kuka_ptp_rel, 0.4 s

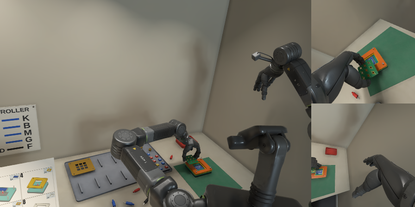R joints 148 8 -78 42 -94 106 -145, 545 -85 1294, 0 0 -100, 100 -1 0, 96, tips 15 -12 123, 21 106 124, 4 106 125, -13 107 122, -28 104 102. L joints 115 49 -102 96 106 -50 -12, 563 159 877, 1 -1 -100, -57 82 -1, 55, tips 15 -11 125, 24 -81 125, 7 -81 125, -10 -41 59, -22 -41 54. Torso joints 163. Base. Camera -459 280 1599, 92 8 -39, 14 -99 10

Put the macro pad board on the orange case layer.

R: PTP_REL {A1 -0.13, A2 0.07, A3 -0.01, A4 0.29, A5 0.02, A6 -0.03, A7 0.20}
L: PTP_REL {A1 -1.92, A2 -6.47, A3 -0.76, A4 -3.46, A5 -1.49, A6 2.97, A7 2.57}
L: GRIP(39.7)
